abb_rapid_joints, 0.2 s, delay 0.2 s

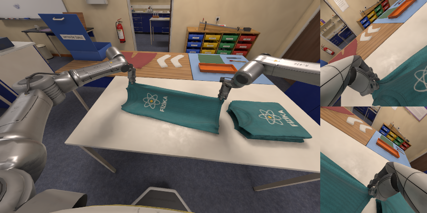R joints 80 72 -82 91 -108 59 -125, 678 -324 935, -9 2 -100, 98 -18 -9, 0, tips 17 43 134, 26 54 136, 4 54 135, -11 51 132. L joints 68 54 -63 85 65 -63 37, 791 274 939, -9 2 -100, -98 18 9, 0, tips 17 -40 134, 26 -55 136, 7 -55 137, -11 -52 132. Torso joints 680. Base. Head 6 46. Camera 137 8 1380, 69 7 -72, 10 -100 0
T_ROB_R: MoveAbsJ [79.6,72.1,-81.9,91.4,-108.3,58.7,-124.9], vmax, fine, tool0;
T_ROB_R: g_MoveTo 0.0;
T_ROB_R: Set_thumb [17.2,42.6,134.3];
T_ROB_R: Set_index [26.4,54.5,135.8];
T_ROB_R: Set_middle [3.7,54.0,135.5];
T_ROB_R: Set_ring [-11.1,50.8,131.7];
T_ROB_L: MoveAbsJ [67.9,54.0,-62.6,84.8,65.0,-63.1,36.9], vmax, fine, tool0;
T_ROB_L: g_MoveTo 0.0;
T_ROB_L: Set_thumb [16.8,-39.9,134.4];
T_ROB_L: Set_index [26.1,-54.5,135.9];
T_ROB_L: Set_middle [7.0,-55.1,136.9];
T_ROB_L: Set_ring [-11.0,-51.9,131.7];
Set_torso [680.3];
Set_base [0.0,0.0,0.0];
Set_head [5.6,45.8];

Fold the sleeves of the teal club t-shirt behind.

T_ROB_R: MoveAbsJ [77.1,68.9,-82.2,86.3,-111.3,54.7,-124.7], vmax, fine, tool0;
T_ROB_R: Set_thumb [23.1,86.8,108.5];
T_ROB_R: Set_index [17.3,27.7,121.3];
T_ROB_R: Set_middle [5.6,40.5,127.9];
T_ROB_R: Set_ring [-11.1,50.9,131.7];
T_ROB_L: MoveAbsJ [67.1,49.6,-63.4,77.7,62.6,-58.7,34.7], vmax, fine, tool0;
T_ROB_L: Set_thumb [23.7,-85.7,108.4];
T_ROB_L: Set_index [17.3,-27.2,120.8];
T_ROB_L: Set_middle [4.8,-37.2,126.6];
T_ROB_L: Set_ring [-11.0,-51.8,131.7];
Set_base [0.0,-0.1,0.0];
